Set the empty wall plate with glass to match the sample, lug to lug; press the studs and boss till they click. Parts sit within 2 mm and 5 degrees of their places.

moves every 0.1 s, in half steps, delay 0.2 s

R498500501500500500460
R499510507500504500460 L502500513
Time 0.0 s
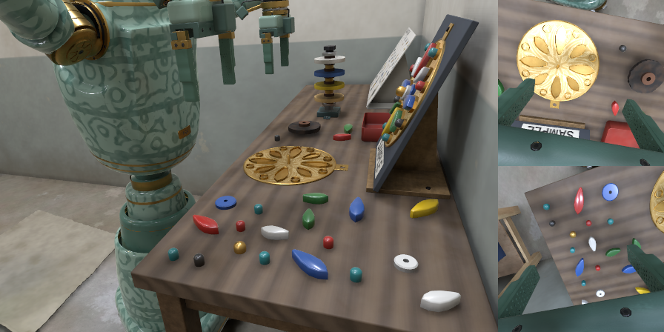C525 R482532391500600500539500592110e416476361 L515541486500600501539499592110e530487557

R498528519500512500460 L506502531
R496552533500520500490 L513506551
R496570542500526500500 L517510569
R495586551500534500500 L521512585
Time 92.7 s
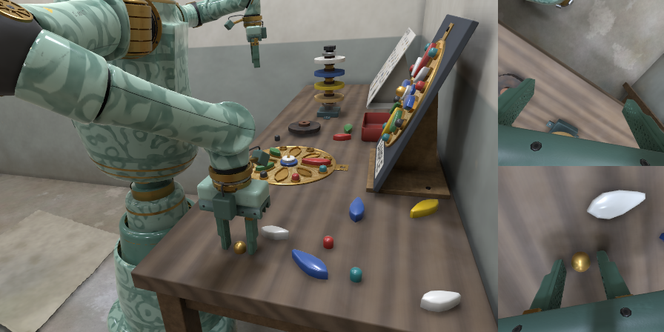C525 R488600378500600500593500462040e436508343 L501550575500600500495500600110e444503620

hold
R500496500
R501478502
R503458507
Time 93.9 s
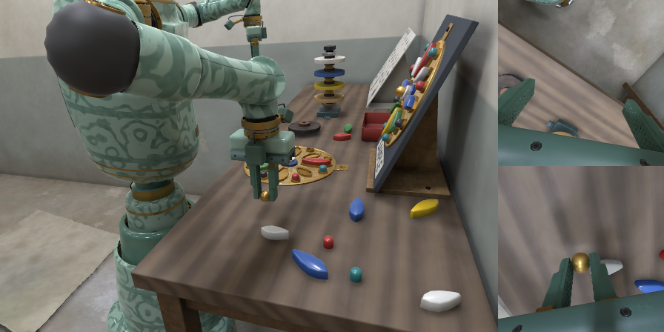C525 R502588403499600499593500462022e459510346 L501550575500600501495499600110e444503620

R540500614
R535498616
R526500616
R522500616
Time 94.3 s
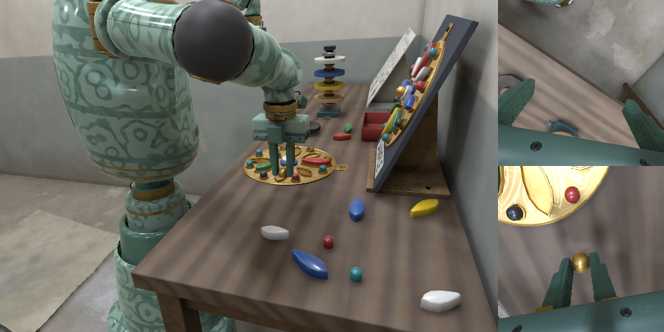C525 R512588428500600499593500462022e488512360 L501550575500600501495499600110e444503620

R517500611
R514500604
R511504588
R508508569
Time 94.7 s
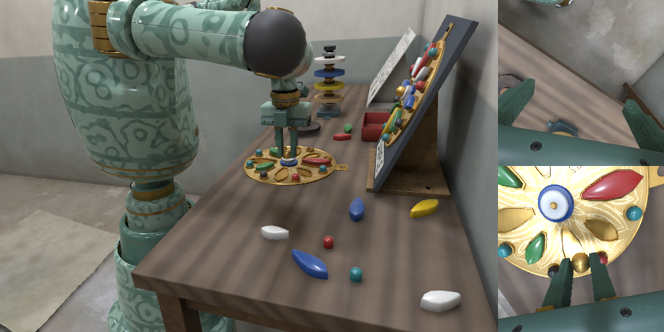C525 R516588453499600499593500462022e507516381 L501550575500600501495499600110e444503620

R507510548
R505512529
R503508512
hold
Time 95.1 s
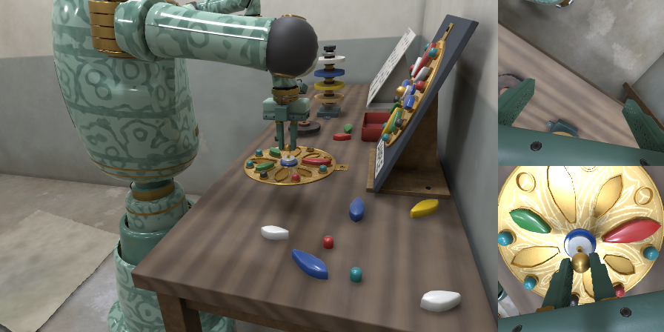C525 R517590467500600500593500462022e513519396 L501550575500600501495500600110e444503620

R500500500
hold
hold
R499504498504500500500
R498508496507500501500
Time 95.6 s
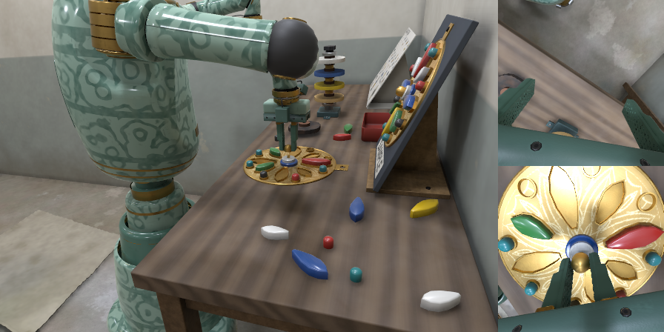C525 R518590468500600500593500462022e514520397 L501550575500600500495500600110e444503620

R499508498
R498508501
R498508501
R499508498
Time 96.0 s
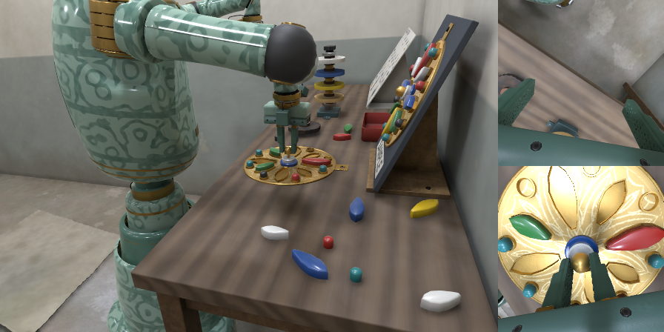C525 R518592468499600503593502462022e513521395 L501550575500600500495500600110e444503620

R499508498
R500508500
R500508500
R498510501
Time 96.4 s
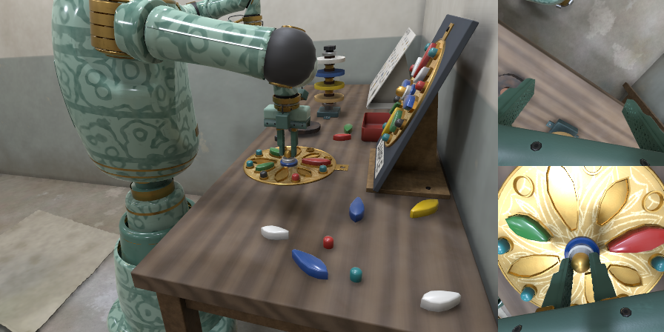C525 R518594468499600503593502462022e513523396 L501550575500600500495500600110e444503620

R498512501
R498516501
R497518499
hold
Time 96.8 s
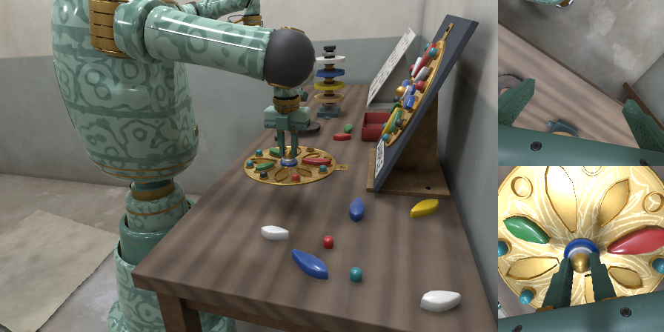C525 R518595468500600503592501462022e513523396 L500549575500600500495500600110e444503620

R497510499501500502500
R497504499
R497500499
R497496499
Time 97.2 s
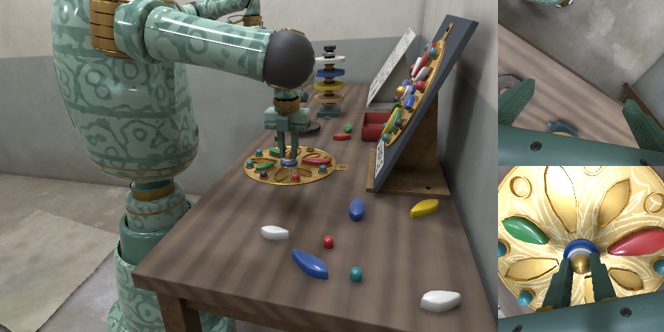C525 R518596468499600503593502462022e512524396 L500550575500600500495500600110e444503620

R497494499
R497492499
hold
hold
R497498499500500500500
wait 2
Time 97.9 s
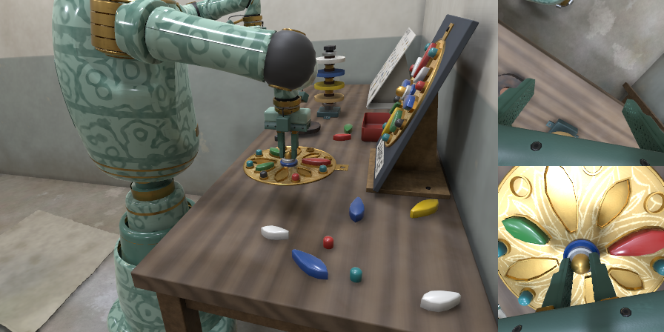C525 R518596468499600503593502462022e512524396 L501550575500600500495500600110e444503620

hold
R500498500
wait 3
R499500498500500500510
R499500498500500500509
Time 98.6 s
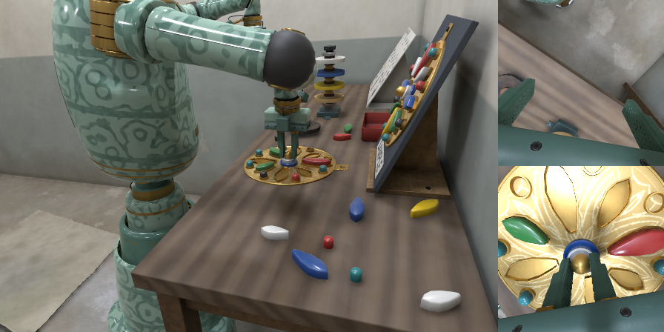C525 R518596468499600503593502462022e512524396 L501550575500600500495500600110e444503620

hold
R498498501
R500494500
R499474494
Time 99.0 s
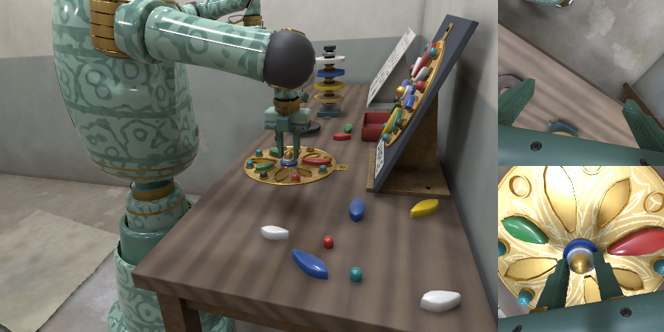C525 R518596468499600503593502462031e512524396 L501550575500600500495500600110e444503620

R500456480
R504462447
R505478413
R508490390498500501500
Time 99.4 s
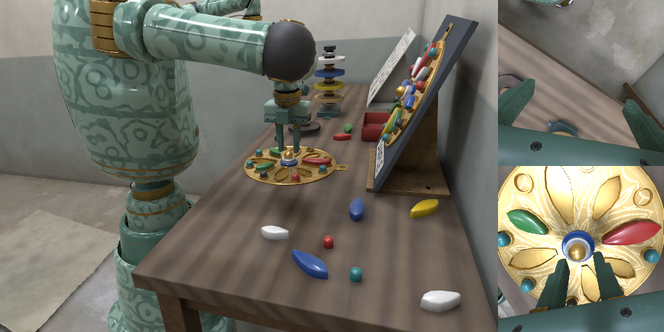C525 R518589464499600504593502462031e512520393 L501550575500600500495500600110e444503620

R509496379498500501504
R510498376498500501500
R509500374
R509500374497500499500
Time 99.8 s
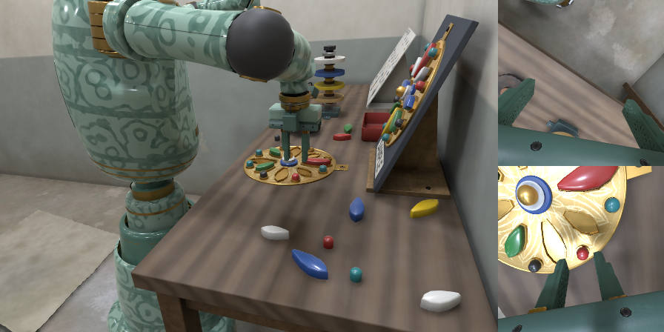C525 R521587440500600503593502462035e502515374 L501550575500600500495500600110e444503620

R510500376
R510500376496500502500
R510500376
R510502380497500499500
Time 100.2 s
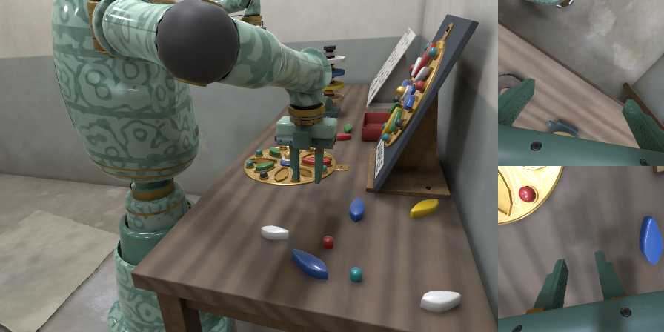C525 R523588412500600502593501462035e484512357 L501550575500600500495500600110e444503620

R508504390
R507508408497500499500
R507512426
R504518452
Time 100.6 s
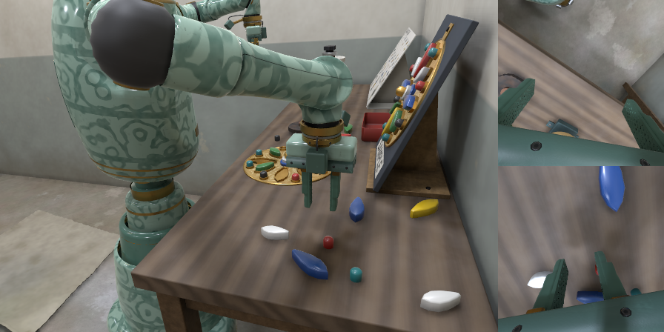C525 R526588387500600501593501463035e469510349 L501549575500600500495500600110e444503620

R501520473
R499512489
hold
hold
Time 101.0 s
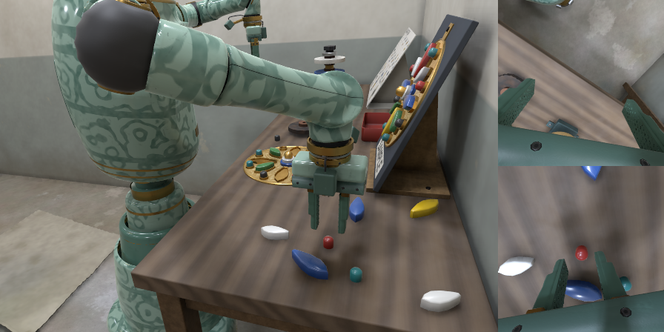C525 R527592377500600501593500463035e466510348 L501550575500600500495500600110e444503620

R500512500
R500524500
R500526500
R500522500
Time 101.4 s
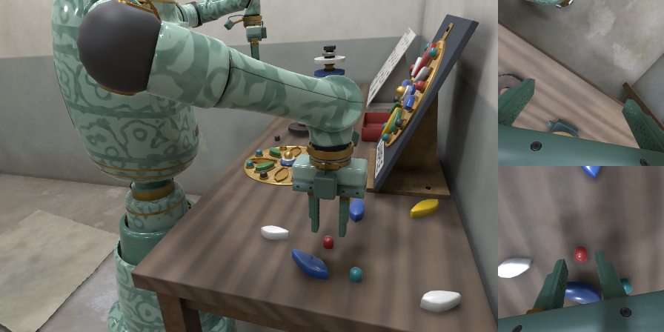C525 R527594377500600501593500463035e466511348 L501550575500600500495500600110e444503620

R498516501
R498510501498500501473
R500506500
R499502498
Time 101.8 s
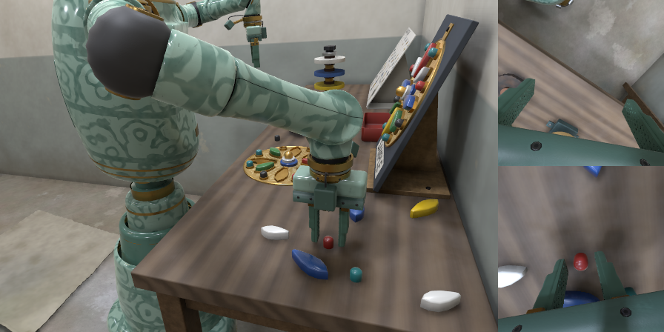C525 R527599378500600500593500462035e468512348 L501550575500600500495500600110e444503620

hold
R499496498
R499478503
R501456511
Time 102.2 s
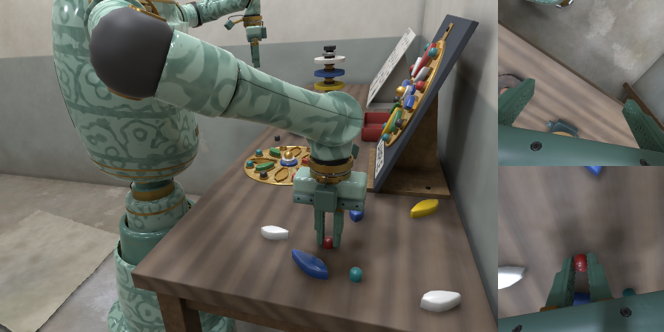C525 R527599377500600500593500462017e469513349 L501550575500600500495500600110e444503620

R503446534
R506448564e520482506
R509464593500500500500
R512482614
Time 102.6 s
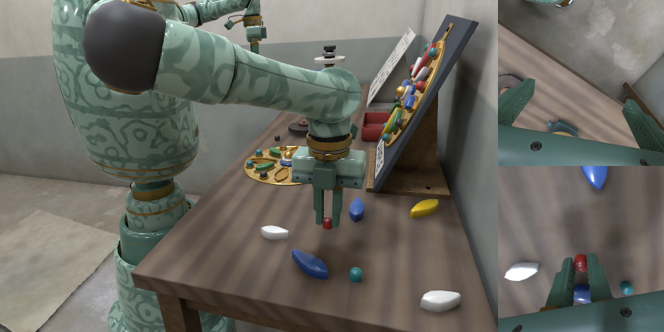C525 R527591381500600500593500463017e468511348 L501549575500600500495500600110e444503620

R512494623
R512498623
R511500621
R511500621
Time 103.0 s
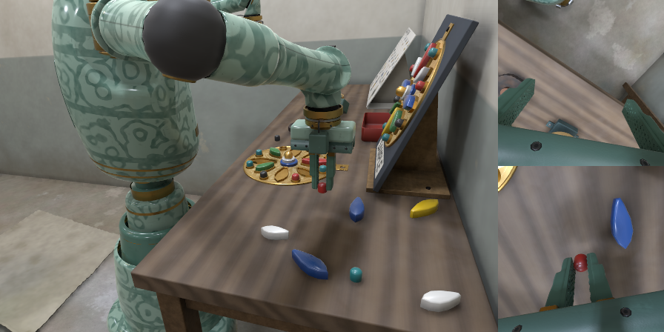C525 R529586408500600499593500462017e481510355 L501550575500600501495499600110e444503620

R512500623
R512498623e575506584
R510498624
R511498621
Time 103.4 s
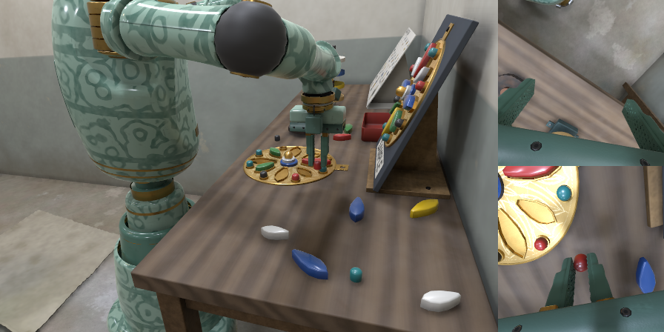C525 R531587435500600499593500462017e499513370 L501550575500600501495499600110e444503620

R511500621
R511500621
R510502615
R510506606
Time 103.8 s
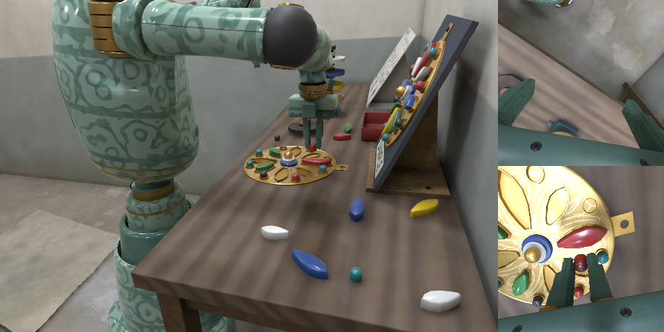C525 R533587462499600499593500462017e513515392 L501550575500600501495499600110e444503620

R511514588
R508522565
R505528538
R501528517
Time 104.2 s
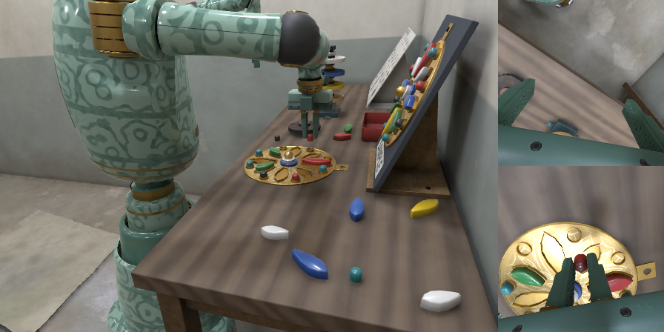C525 R535589484499600499593500462017e518518414 L501550575500600501495499600110e444503620

R500516504
R502504499
hold
hold
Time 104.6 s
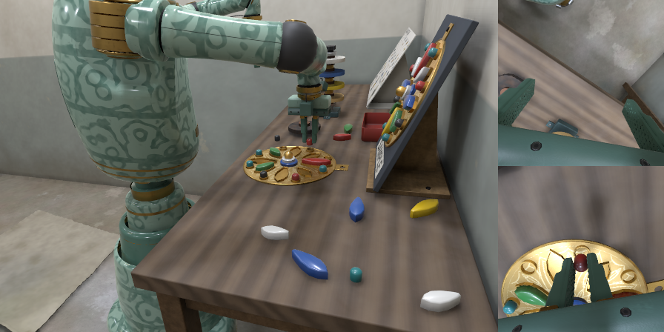C525 R535594488500600500593500462017e518521420 L501550575500600500495500600110e444503620

hold
hold
R499500498
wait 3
R499500498
R500506500
R500510500
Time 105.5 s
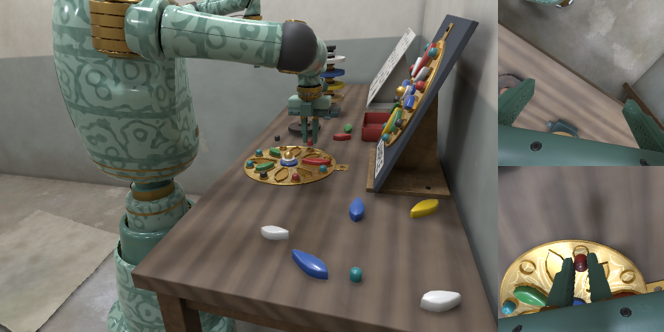C525 R535594488500600500593500462017e518521420 L501550575500600500495500600110e444503620

R498508501
R498508501
R500508500
R500506500
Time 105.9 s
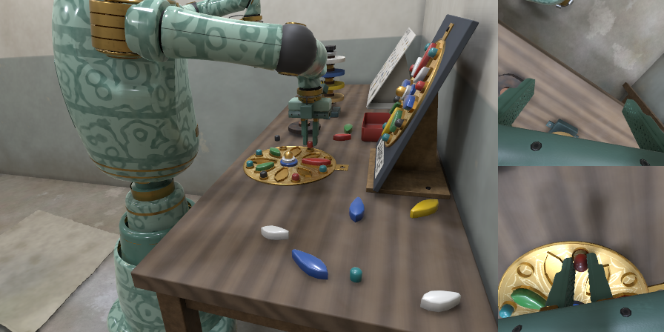C525 R535596488500600500593500462017e517522420 L501550575500600500495500600110e444503620

R498506501
R497508499
R499508498
R499510498
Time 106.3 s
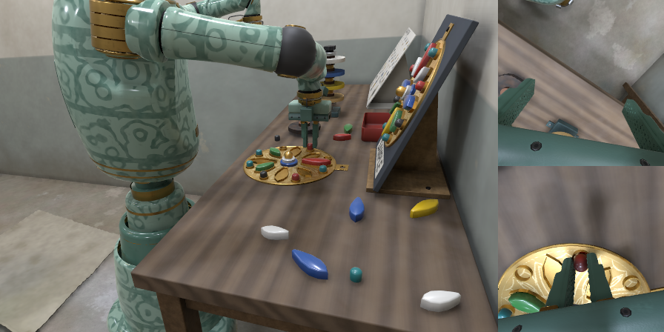C525 R535597488500600500593500462017e517523420 L501550575500600500495500600110e444503620

R499512498
R499516498
R499518498
hold
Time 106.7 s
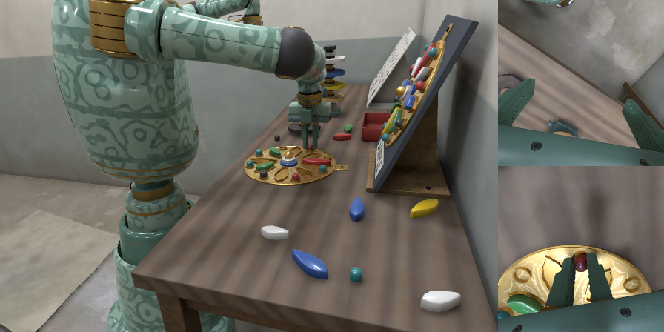C525 R535598488500600500593500462017e517524420 L500549575500600500495500600110e444503620

R499510498
R499506498
R499502498
R499498498
R499496498
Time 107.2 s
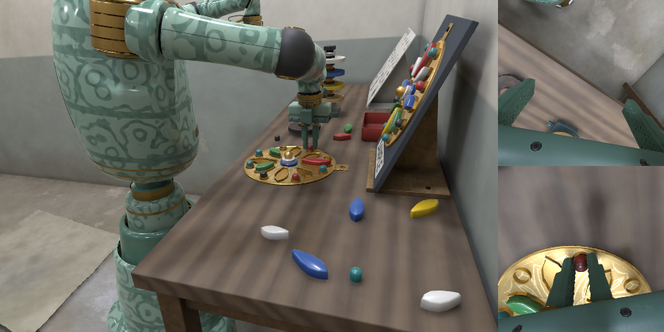C525 R536598488500600500593500462017e517524421 L501550575500600500495500600110e444503620

hold
hold
R499498498500500500500
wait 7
R499498498500500500510
R499498498500500500509
hold
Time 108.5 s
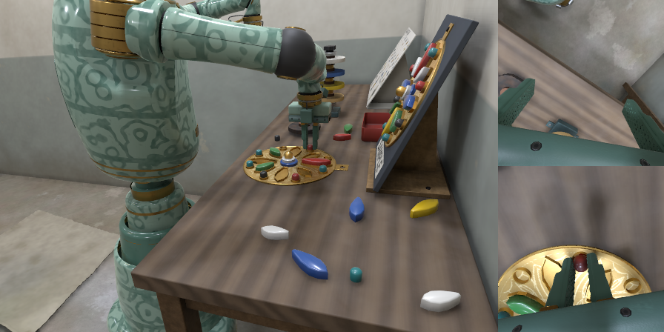C525 R536598488500600500593500463017e517524420 L501550575500600500495500600110e444503620

R498500501
R498498501
R498484501
R498464501
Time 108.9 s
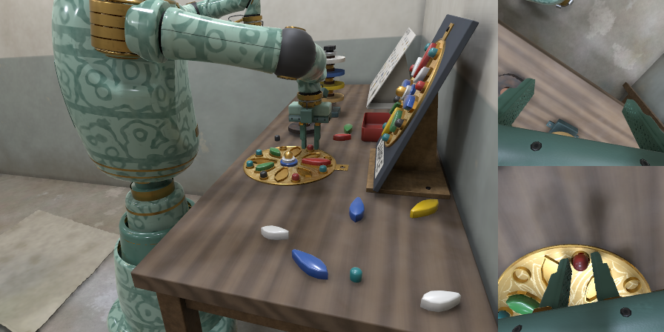C525 R535598488500600500593500462026e517524420 L501550575500600500495500600110e444503620

R488456517
R471458536
R455468559
R443482576500500500509
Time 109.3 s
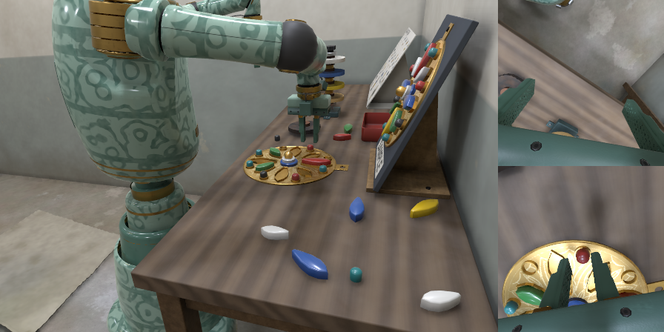C525 R534592489500600500593500463026e518521421 L501550575500600500495500600110e444503620

R440494579
R445502575
R452508562
R460512550
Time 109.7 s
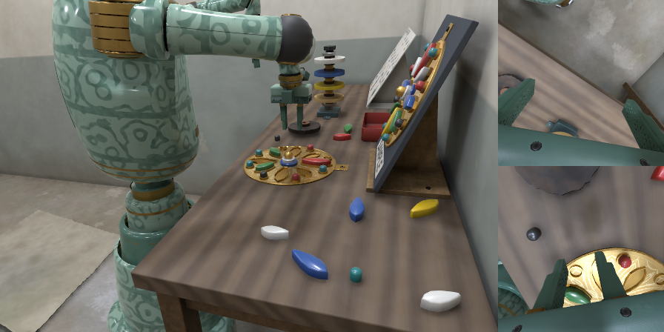C525 R523588504500600500593500463035e517519433 L501550575500600500495500600110e444503620

R472516535
R483518521
R494514510
hold
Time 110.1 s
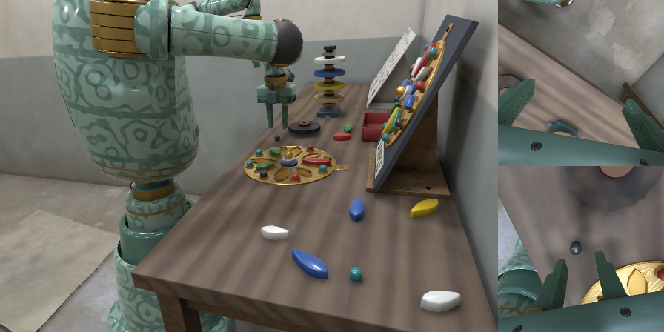C525 R514590516500600500593500462035e514522444 L501550575500600500495500600110e444503620

R499500498499500498500
hold
hold
R499508498
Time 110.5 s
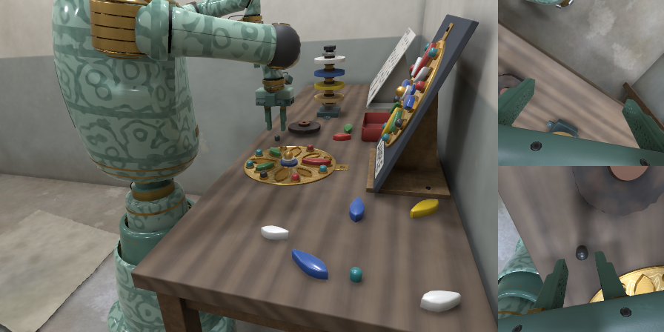C525 R513592517500600500593500463035e513523446 L501550575500600500495500600110e444503620

R501520497
R501526497
R499524498
R497518499
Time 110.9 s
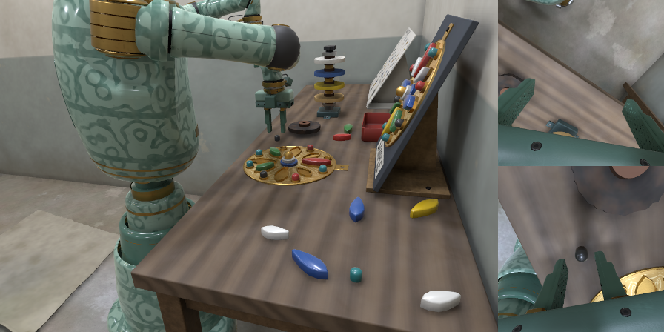C525 R513595517500600500593499462035e513524446 L501550575500600500495500600110e444503620

R500512500
R500506500
hold
hold
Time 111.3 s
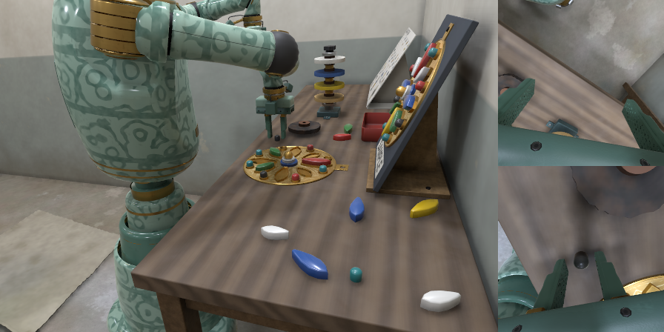C525 R513599516500600500593500462035e512527446 L501550575500600500495500600110e444503620

R500500500500500500473
hold
hold
hold
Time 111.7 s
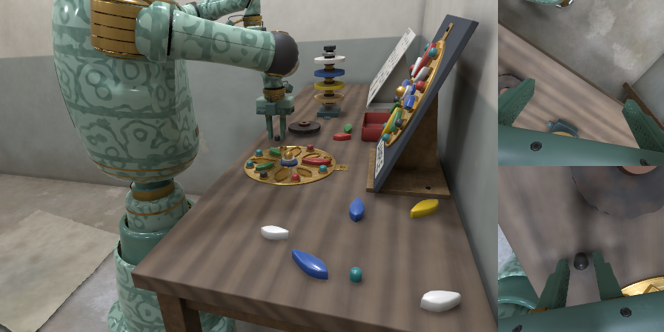C525 R513599516500600500593500462017e512527446 L501550575500600500495500600110e444503620

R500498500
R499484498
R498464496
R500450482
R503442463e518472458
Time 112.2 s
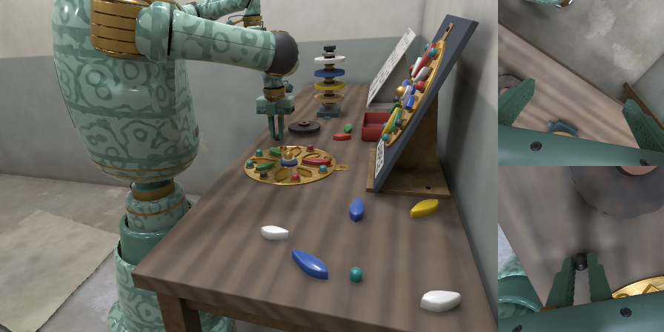C525 R513598516500600500593500463017e512526446 L501550575500600500495500600110e444503620

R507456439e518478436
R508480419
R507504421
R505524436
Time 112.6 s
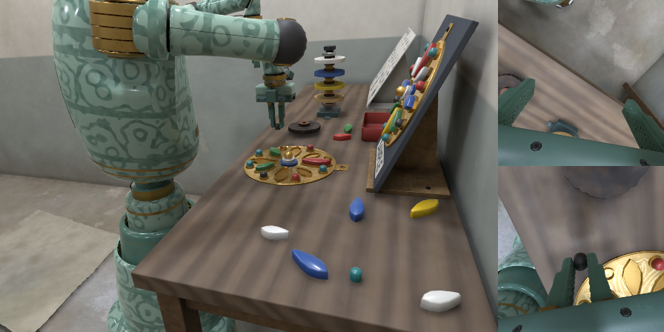C525 R514587509501600500593499463017e516520437 L501550575500600500495500600110e444503620

R504532461
R502530481
R501520493
hold
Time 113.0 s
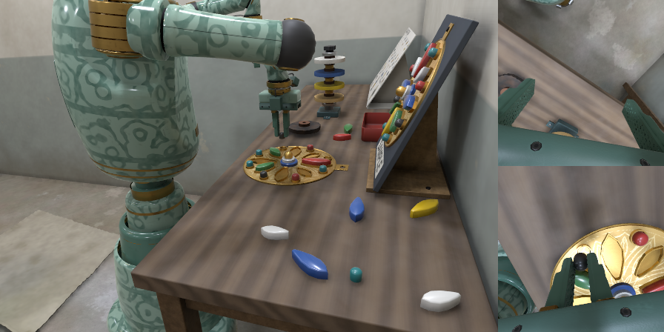C525 R516591495500600500593500463017e517521424 L501550575500600500495500600110e444503620

hold
hold
R499500498
R499504498
R499510498
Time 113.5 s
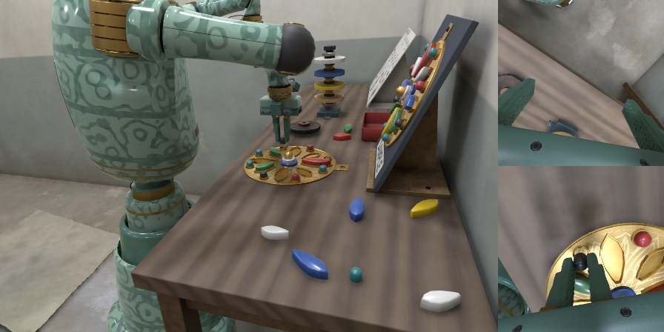C525 R516594494501600500593499463017e517523424 L501550575500600500495500600110e444503620

R499510498
R499508498
R500506500
R500506500
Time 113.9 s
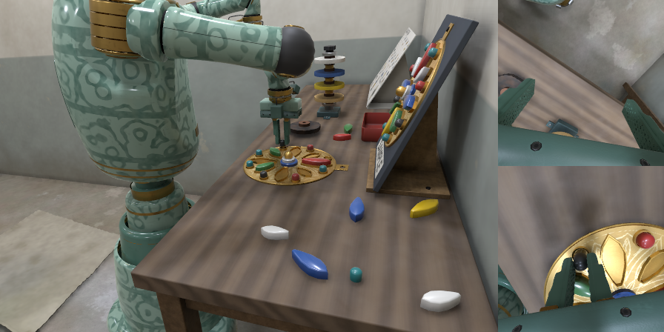C525 R516596494500600500593500463017e517524424 L501550575500600500495500600110e444503620

R500506500
R500508500
R500508500
R499510498
